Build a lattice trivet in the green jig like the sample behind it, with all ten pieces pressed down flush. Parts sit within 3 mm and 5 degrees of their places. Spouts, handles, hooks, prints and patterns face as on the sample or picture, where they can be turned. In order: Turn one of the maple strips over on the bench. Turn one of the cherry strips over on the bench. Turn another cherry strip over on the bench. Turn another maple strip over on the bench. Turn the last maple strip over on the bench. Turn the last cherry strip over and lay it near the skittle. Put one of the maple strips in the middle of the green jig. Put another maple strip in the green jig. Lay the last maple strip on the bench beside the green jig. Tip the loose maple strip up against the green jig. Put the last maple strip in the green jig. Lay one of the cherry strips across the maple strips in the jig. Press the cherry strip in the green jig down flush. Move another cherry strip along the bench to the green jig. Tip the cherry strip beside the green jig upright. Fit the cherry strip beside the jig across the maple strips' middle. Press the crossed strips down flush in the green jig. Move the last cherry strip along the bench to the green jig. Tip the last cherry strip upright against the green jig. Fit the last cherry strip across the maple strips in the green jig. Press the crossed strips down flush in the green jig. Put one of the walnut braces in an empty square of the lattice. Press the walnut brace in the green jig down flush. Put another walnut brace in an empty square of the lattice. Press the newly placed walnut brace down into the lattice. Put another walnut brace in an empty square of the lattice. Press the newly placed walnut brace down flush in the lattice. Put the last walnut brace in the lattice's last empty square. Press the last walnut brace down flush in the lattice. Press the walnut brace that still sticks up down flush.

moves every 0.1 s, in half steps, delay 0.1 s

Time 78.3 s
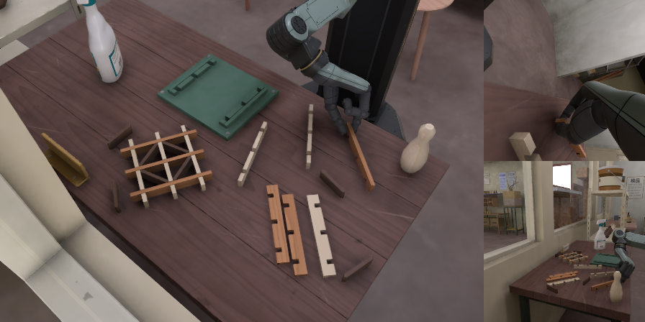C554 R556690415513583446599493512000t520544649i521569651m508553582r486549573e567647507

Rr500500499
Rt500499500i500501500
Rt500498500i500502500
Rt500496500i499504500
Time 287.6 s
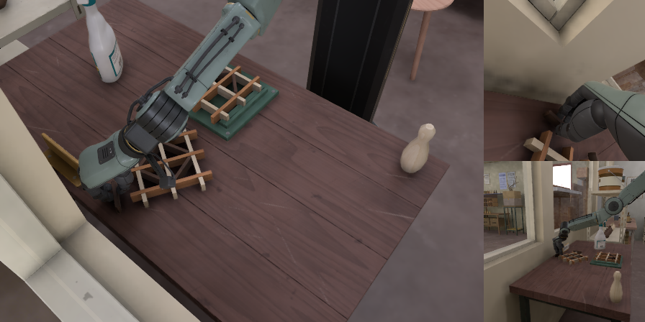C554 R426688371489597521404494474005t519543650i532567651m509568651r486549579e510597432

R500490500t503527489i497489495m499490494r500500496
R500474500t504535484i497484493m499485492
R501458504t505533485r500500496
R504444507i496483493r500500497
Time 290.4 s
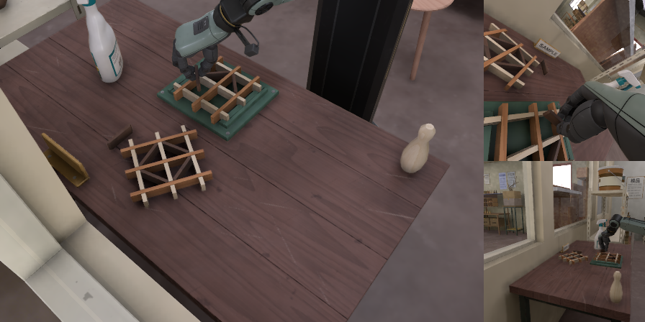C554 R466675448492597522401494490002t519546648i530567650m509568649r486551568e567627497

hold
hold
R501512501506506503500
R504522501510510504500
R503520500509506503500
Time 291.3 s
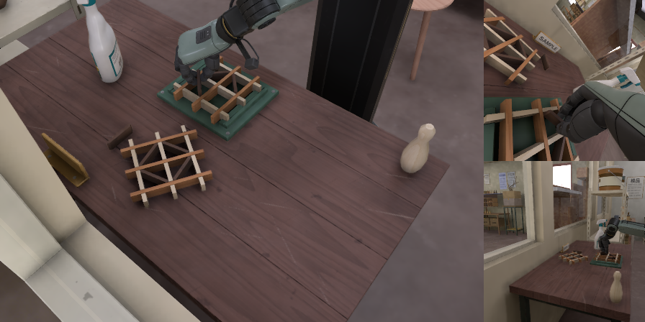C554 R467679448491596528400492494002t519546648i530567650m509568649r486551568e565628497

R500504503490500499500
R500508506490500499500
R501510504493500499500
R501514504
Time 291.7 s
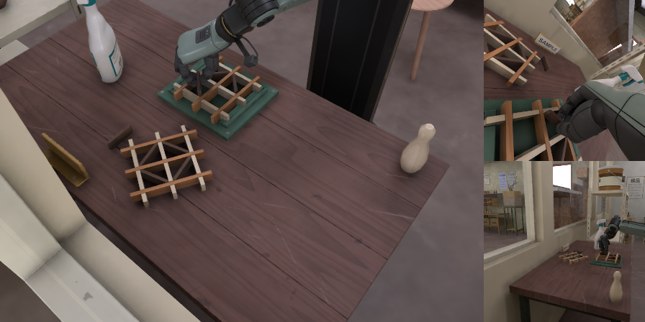C554 R467680448492597522400493495002t519546648i530567650m509569649r486551568e567627497

R500516503t505531486m498484492
R501514501500500500500
hold
hold
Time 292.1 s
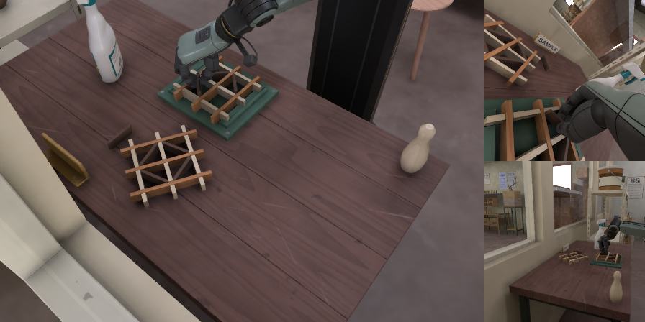C554 R467682448492598521400493495002t519546648i530567650m510569649r486551568e567627498

R501504501t503523491i498487495m498487494
R501502501t501508497i499495498m499496498
Rt500499500i500501500m500501500
hold
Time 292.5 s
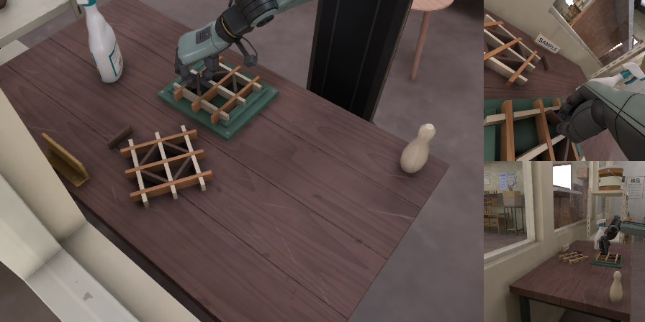C554 R467682448492598520400493495003t519546648i531567650m509569650r486551568e567627498

Ri500501500m500501500
R501498501t500499500m500501500
R500488500t500497500i499502500m500503500
R500478500i499503500m500503500
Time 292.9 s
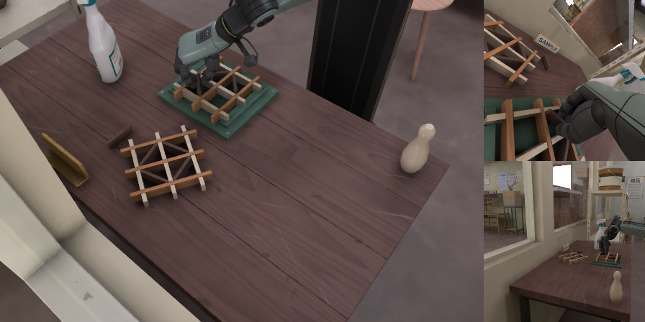C554 R467682448492598521400493495007t519544649i531570651m510571650r486551568e567627498

R500472500m500502500
R500474500t500498500m500499500r500498504
R499482499t500499500i501500500m499498500r500497507
R500494500i501499499r500497508
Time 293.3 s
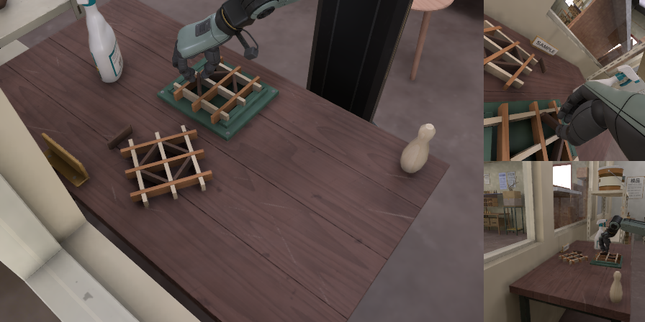C554 R467676448492598520400493495013t519541649i530573651m510574650r486551568e567627498

Rr500499507
Rr500500505
Rt500501500i500498500m499498500r500500504
R497500497494498497500t500505500i500496500m500495500
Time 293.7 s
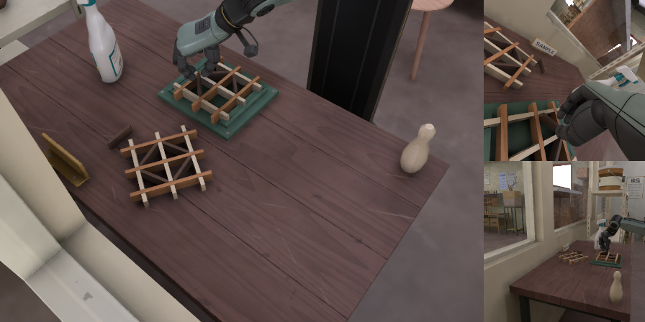C554 R467676448492598521400493495012t519541649i531572650m509572650r486548578e567627498

R496500493487496493500m500495500
R496500493481496488500t500504500i500496500m500495500
R494502494480496486500t500504500i500496500m500495500
R494504494484496490500t500504500i500496500m500495500
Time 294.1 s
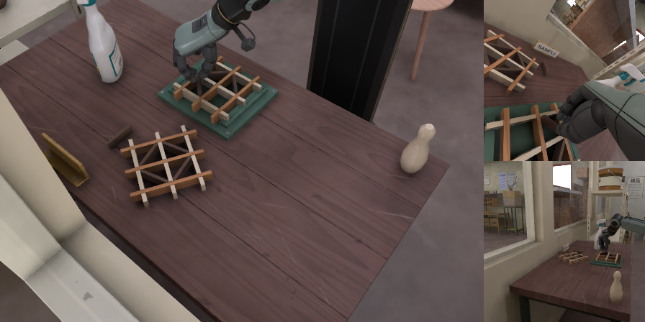C554 R467676447497599512400498493003t519545649i531568650m508567650r486548580e568627497

R497506497489496494500t500504500i500495500
R501510499t500504499i500498500m500498499r500500499
R503514500499500499500t501514495i498493497m499493496r500501497
R500516500t503525490i497488495m498488494r500500496
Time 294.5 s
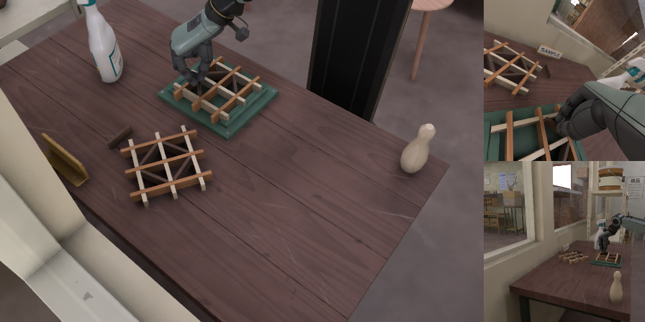C554 R466677446502600503400502491000t519549649i531563650m508563650r486548580e568627496

R501516501t502519492i498491496m499489495
R504520501t503516494i498493497m499491496r500500497
R503526503t502510496i499496498m500493497r500500497
R504526501t501505499i499498500m500495498r500501497
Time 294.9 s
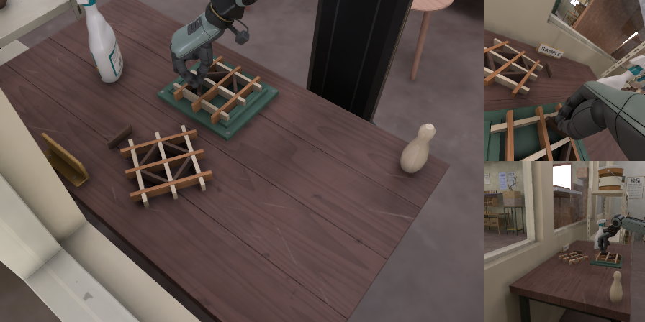C554 R466679445502600503400502491000t519552647i530561649m508562650r486548576e568627496

R504530501t501503499m500496498r500501499
R506532503r500501501
R506530503i500497499r500500502
R507536504
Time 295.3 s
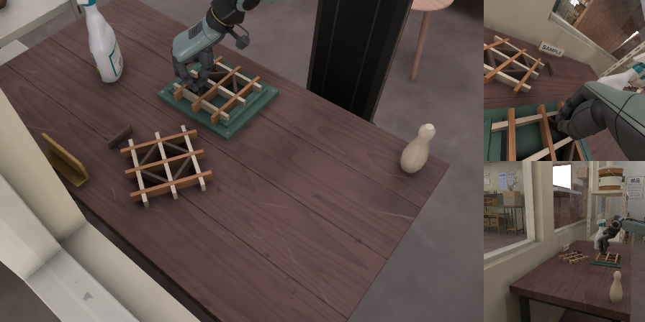C554 R466682445502600503400502491000t519552648i530562650m508562650r486549573e568627496

R507540504
R506542506i499498499r500500501
R506542506
hold
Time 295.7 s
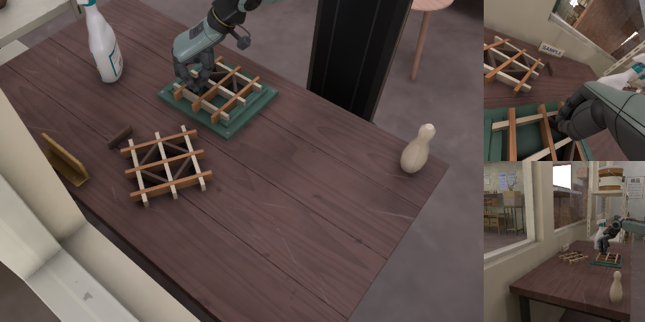C554 R466682445501600502400501491000t519552647i531562650m508562650r486549575e568627496

hold
R506522506t501502500i500499499m500497499
R506504506t501496501i500504500m500503500r500499502
R504490504t501488501i501511501m500510500r500499504
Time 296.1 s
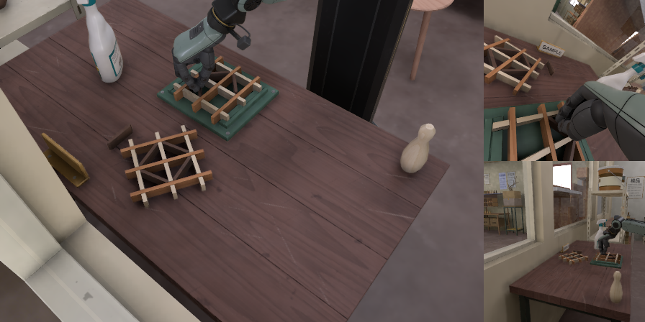C554 R466682445502600503400502491000t519552647i531563650m508563650r486549576e568627496

R501478501t500485501m500512500
R483462486499502501500i500508500m500509500
R460458469496506501500
R443470455493518502500
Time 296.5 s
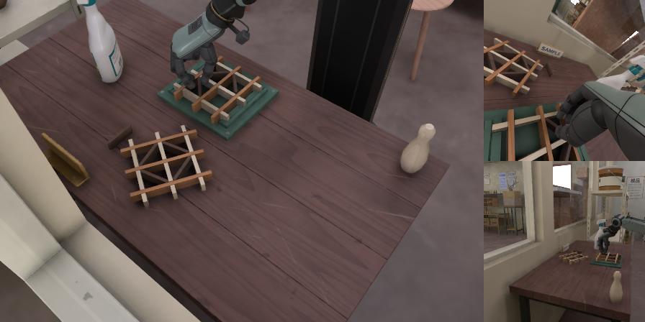C554 R466677445502600503400502491016t519539648i531573651m508574650r486548579e567628495

R436486451492528503500
R436492451490532504500
R439494451489532506500
R439498451489532506500
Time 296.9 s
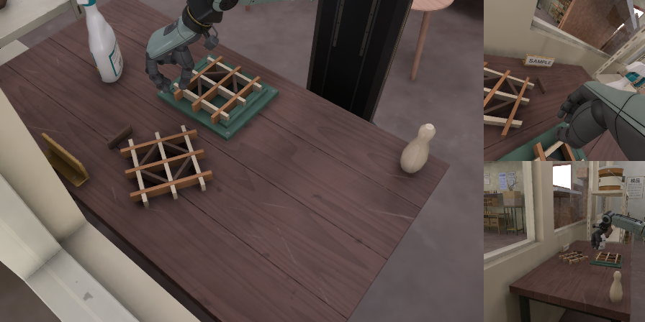C554 R452673434500600496400500510018t520537648i531574650m508575650r486548579e553628486

R437500450490534507500
R437502450490534507500
R439502451490532510500
R439504451490532510500
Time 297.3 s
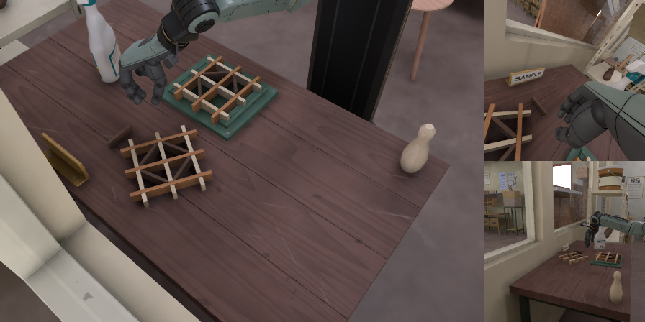C554 R438673423494599489406498535018t520537648i531574650m508575650r486548579e539626475

R440506450492532509500
R443514453494528509500
R450522457496522507500
R470524474496512504500
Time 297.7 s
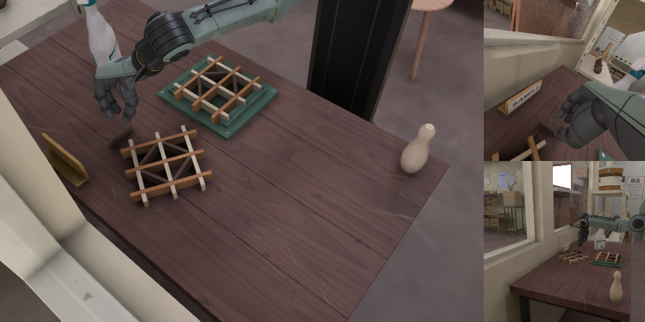C554 R424674412484598486418495556018t520537648i531574650m508575650r486548580e526620462

R490524493499504501500
R500516503
hold
hold
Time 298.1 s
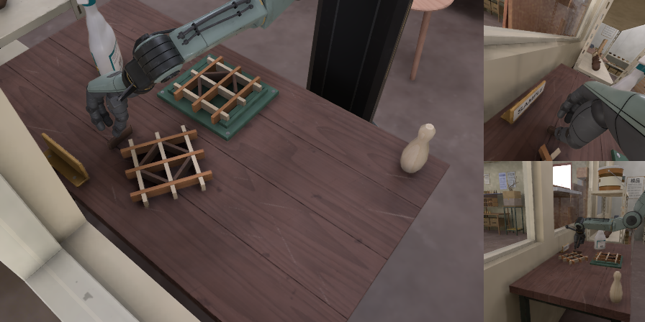C554 R420679408482597486421494561018t520537648i531574650m508575650r486548580e521616458

R501508499
R501516499
R500528500
R500536500
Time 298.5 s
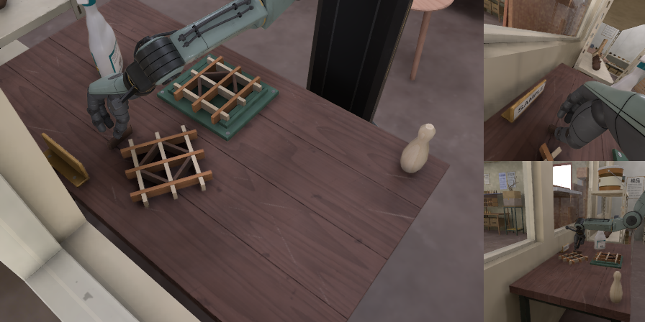C554 R420681408482597486421494561018t520537648i531574650m508575650r486548580e521616458

R500532500
R500520500
hold
R501502501
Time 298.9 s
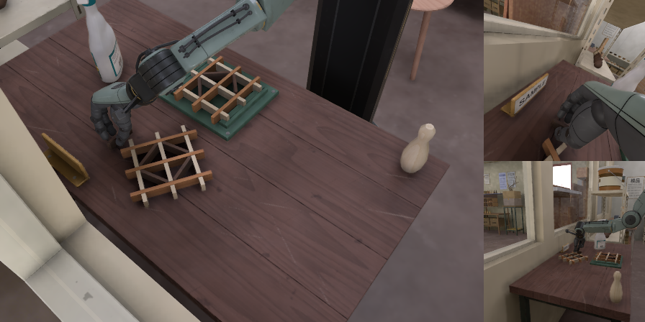C554 R420687408482597486421494561018t520537648i531574650m508575650r486548580e520616457

hold
hold
R500502500t500501500i500498500m500499500
Rt500505500i500495500m500495500
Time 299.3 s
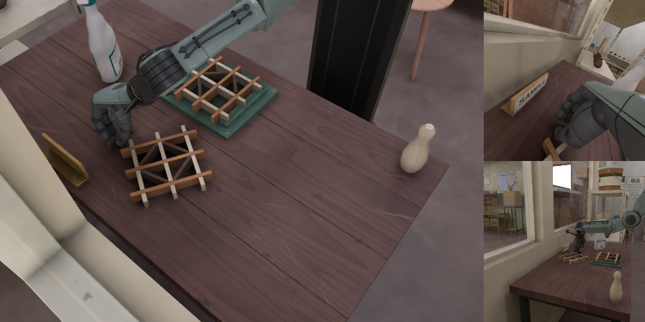C554 R420688408482597486421494561018t520537648i531574650m508575650r486548580e520616457

R500502500
Rt500504500i500495500m500495500
Rt500504500i500495500m500495500
Rt500504500i500495500m500495500
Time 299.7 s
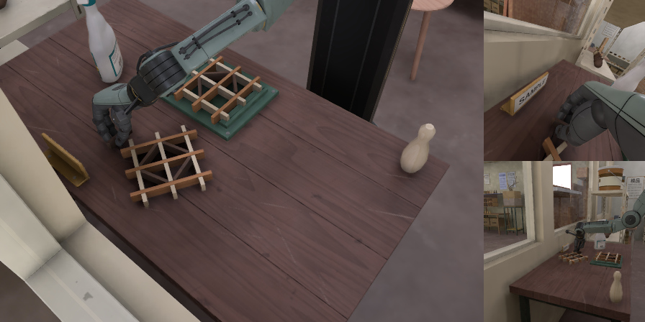C554 R420688408482597486421494561009t520542648i531570650m508570650r486548580e520616457

Rt500499500m500495500
R500498500t501511497i499495498m499496498r500500499
R500488500t503524491i497490496m499491495r500500497
R500472500t504534485i497486493m499488492r500500496
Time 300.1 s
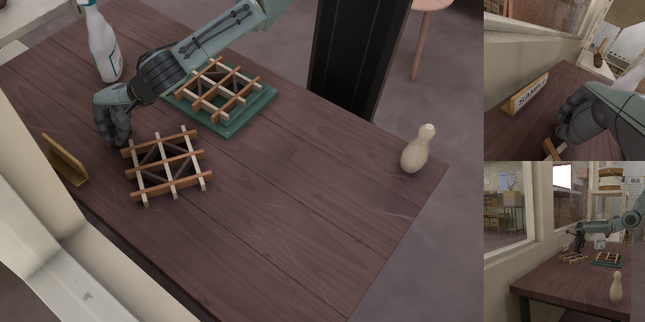C554 R420688408482597486421494561006t520541649i531566650m508566650r486548579e520616457

R504448501500494500500m499487492
R509432503499488501500t504531486i497484493m499485492r500500497
R514440508500478500500r500500497
R521458512500468500500t503530487r500500497
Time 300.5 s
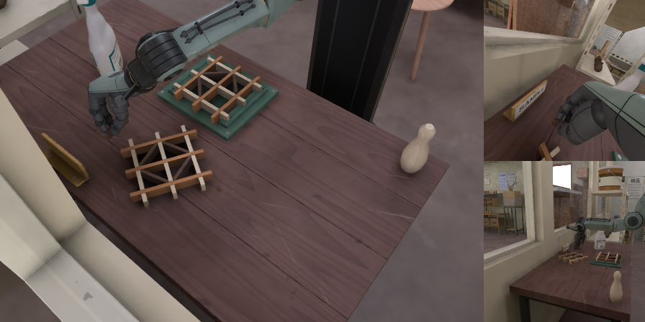C554 R421677408482597484418494557002t520545648i531566650m508567649r486548575e523618460

R526474514500464500500r500501497
R528482514500462500500r500501497
R530486515500462500500
R533490515500462500500r500501497
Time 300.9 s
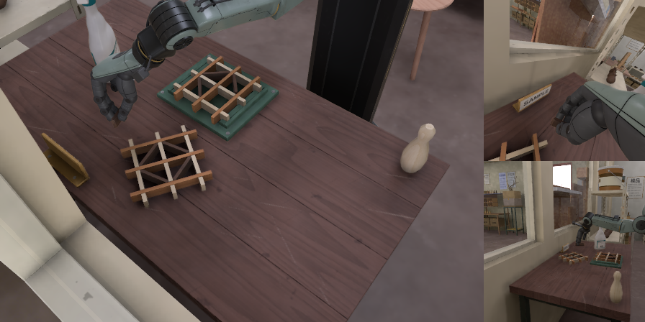C554 R426670411487597481406494534002t520545648i531566650m510567649r486549571e532623469

R533492515500464500500
R531494514499464499500
R530498515499462499500t504530487r500502499
R531498517500462500500
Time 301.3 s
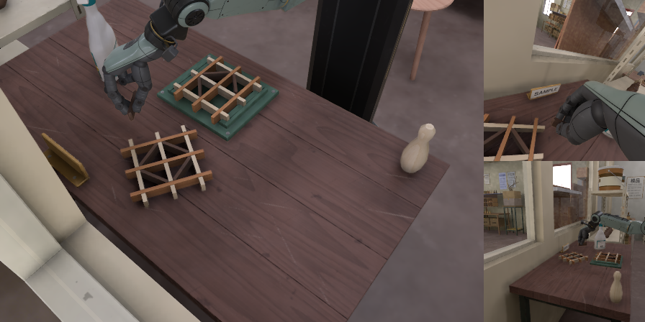C554 R434668414493597478400494506002t520545648i531566650m510567649r486550568e539626477

R533498515500464500500
R533498515500464500500
R533500515500462500500
R533500515499462499500
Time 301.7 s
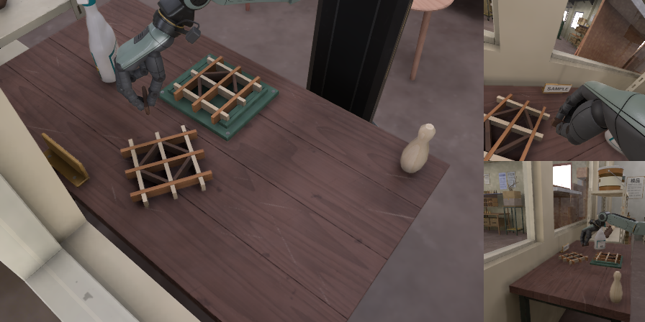C554 R441668418499597477403494478002t520545648i531566650m510567649r486552568e545627483

R533500515499462499500
R530500515500462500500
R531500514500464500500
R533500515501464499500
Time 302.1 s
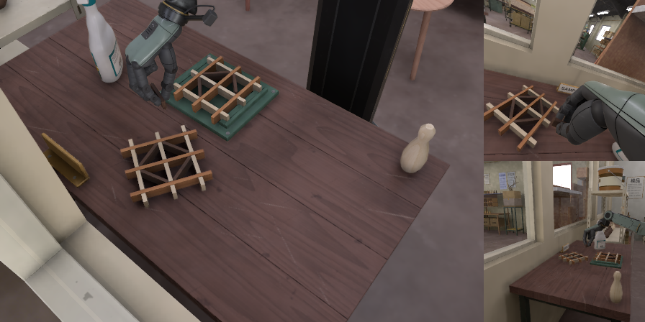C554 R449668421506597477413493450002t520545648i531566650m510567649r486552568e548628485

R533502515501462499500
R531502514499462499500
R531502514500462497500
R531500514501462499500
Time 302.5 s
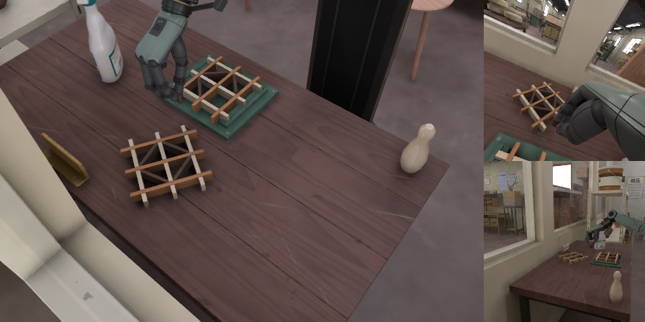C554 R456668424512597480431493428002t520545648i531566650m510567649r486552568e548628486

R531500514500464500500
R533502515501464499500
R534502514501462499500
R533502512501462499500
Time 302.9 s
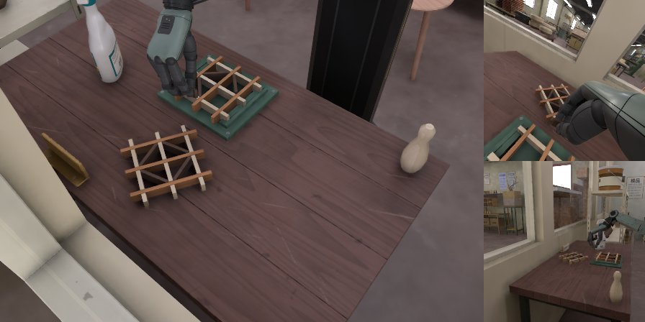C554 R464668428517597484454493411002t520545648i531566650m510567649r486552568e546628486

R531504514501462499500
R531504514500462497500
R533504512500464497500
R534506514501464499500
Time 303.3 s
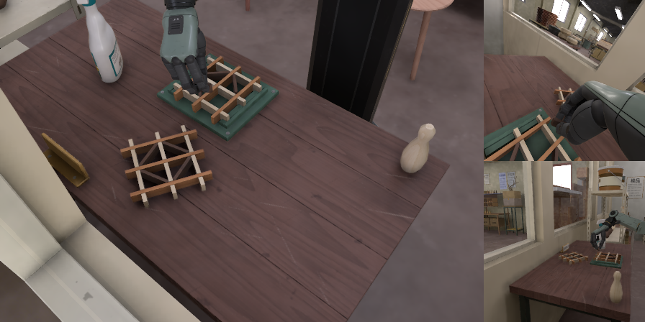C554 R471669431521597490482494402002t520545648i531566650m510567649r486552568e543627486

R540512516500466500500
R544518518500470500500
R531524514501482499500
R514526505
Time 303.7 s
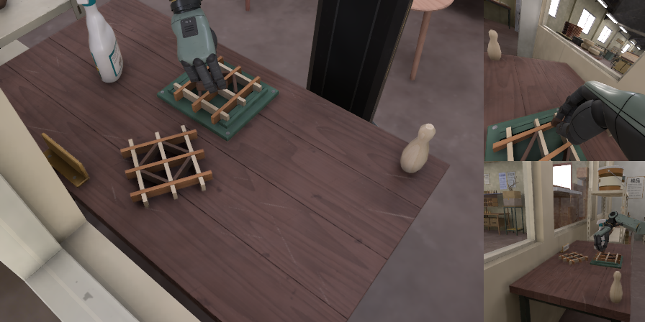C554 R480671435522597495507493400002t520545648i531566650m510567649r486552568e543627486

R504516501
hold
hold
R500500500
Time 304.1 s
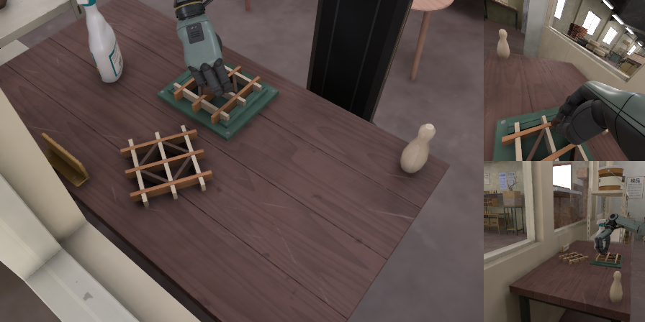C554 R482675436523597496510494401002t520545648i531566650m510567649r486552568e544627486

hold
Rt504530487m497483491
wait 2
R499512501498504493500
R496524501500508486500
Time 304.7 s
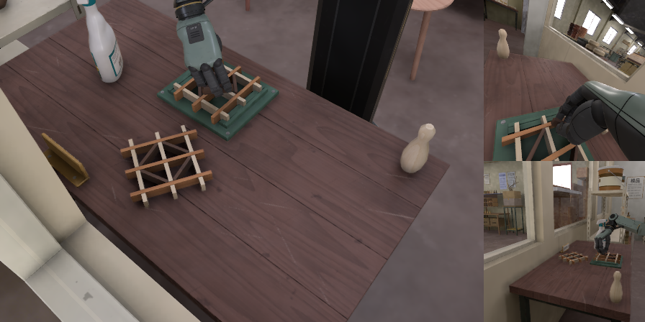C554 R482675436523597496510494401002t520545648i531566650m509567649r486552568e544627486

R497522500
R497512500500502497500
R497506500
R497504500
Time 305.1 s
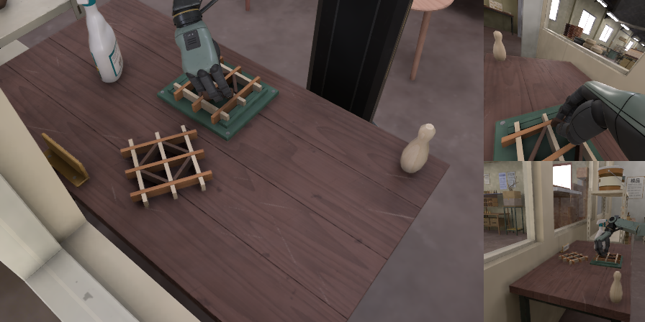C554 R481679436530595495506493400002t520545648i531566650m509567649r486552568e542627486

R500504500500500506500
R501506501499500510500
R503508500499500510500
R503510500499500507500
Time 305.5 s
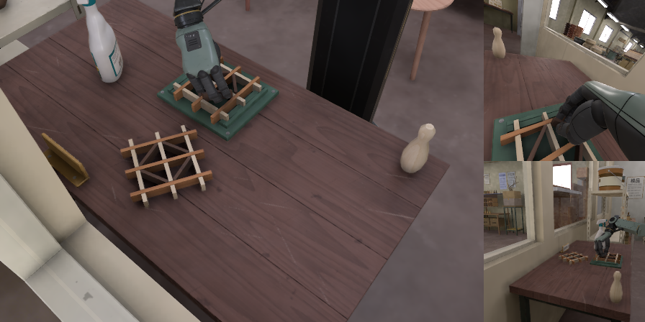C554 R481680436526596495506493400002t520545648i531567650m509567649r486552568e544627486

R503514500
R501516501
R501512501
R501510501501500501500
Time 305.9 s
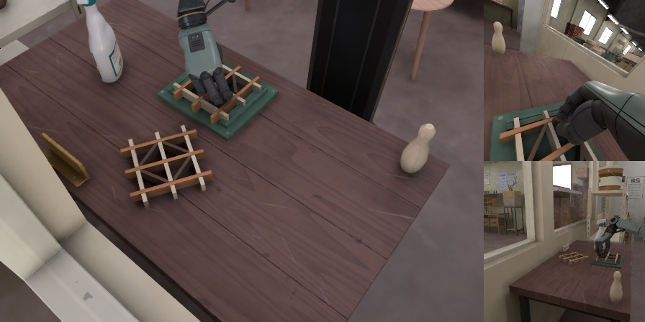C554 R482681436523597494506492400002t520545648i531567650m509567649r486552568e545627487

hold
hold
R501506501t502515495i498491497m499492496
R501502501t500501500i500500501m500499500
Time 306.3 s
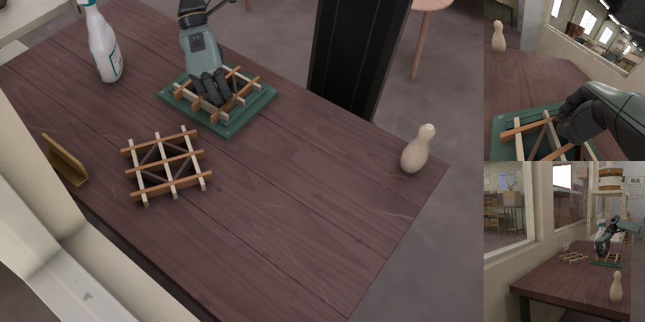C554 R482682436522597494507493400002t520545648i531567650m509567649r486552568e546627487

Rt500499500i500501500m500501500
hold
Rt500500499i500501499m500501499
R500502500t500499500i500501500
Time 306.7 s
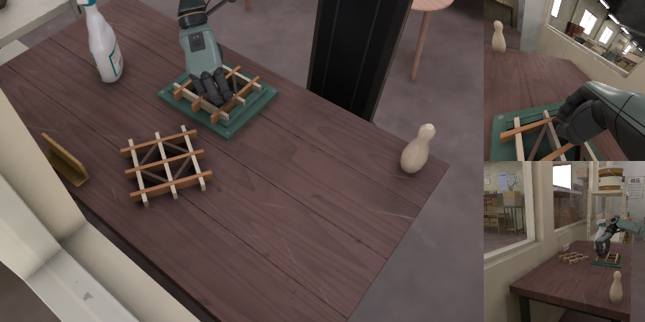C554 R482681436522597495507493400006t520544648i531568650m509569650r486552568e546628487

R500490500t500497500i500503500m500502500
R500478500t500496500i500503500m500502500
R500472500
R500474500t500499500r500498504
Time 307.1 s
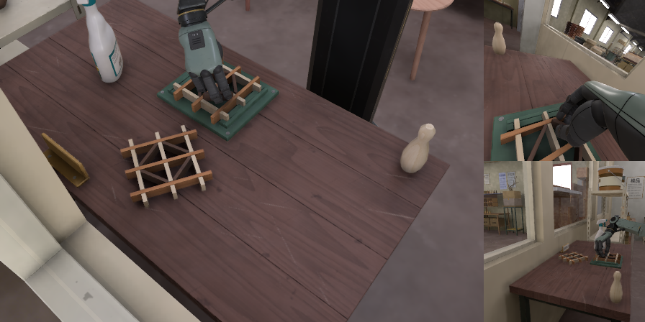C554 R482679436522597495506493400010t520541648i531571650m509570649r486552568e546628487

R500484500r500497507
Rt500501501i499500500r500497508
Rr500499507
Rr500500505
